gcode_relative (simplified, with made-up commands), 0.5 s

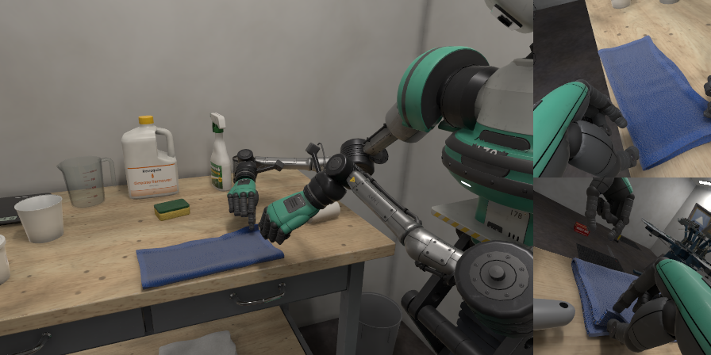R 396 -408 34, 6 48 -87, 38 80 47, 3, tips 15 32 124, 16 55 126, 7 44 74, -10 40 66, -21 39 60. L 382 -257 83, 3 -46 -89, -100 -5 0, 14, tips 15 -26 124, 15 -67 125, 7 -43 74, -10 -40 66, -21 -40 60. Camera 624 416 469, -30 -90 -33, -95 31 -1

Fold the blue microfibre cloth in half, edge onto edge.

T1 G91 G1 X-1.1 Y-1.8 Z-1.5 A0.0 B0.0 C0.0 S0.4
T1 M100 (thumb) 0.7 9.1 -0.3
T1 M100 (index) 1.2 -5.2 -1.9
T2 G91 G1 X0.0 Y0.0 Z0.0 A0.0 B0.0 C0.0 S14.7
